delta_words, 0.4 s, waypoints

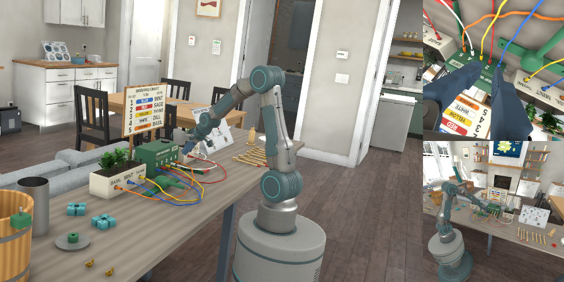R -70 562 1892, -42 78 46, -48 25 -84, 24. Base. Camera 743, 3 25 97, 99 -11 0

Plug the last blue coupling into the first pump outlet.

done
